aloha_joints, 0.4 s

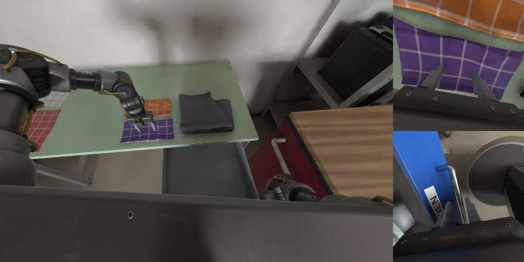R joints 26 12 -126 125 -24 -113 50, 97 -76 736, 43 7 -90, -89 -12 -44, 32. L joints 90 34 -123 96 -57 -3 -22, 511 294 826, 0 0 -100, 14 -99 0, 70. Torso joints 771. Base. Head 3 58. Camera 119 4 1452, 53 3 -85, 5 -100 0
[1.574, 0.602, -2.151, 1.670, -0.993, -0.051, -0.378, 0.64, 0.446, 0.211, -2.198, 2.176, -0.426, -1.979, 0.881, 0.29, 0.771, 0.000, 0.000, 0.000, 0.051, 1.012]

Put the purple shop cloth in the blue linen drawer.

[1.560, 0.597, -2.152, 1.657, -0.984, -0.056, -0.384, 0.64, 0.446, 0.210, -2.199, 2.176, -0.427, -1.979, 0.881, 0.29, 0.771, 0.000, 0.000, 0.000, 0.048, 1.012]
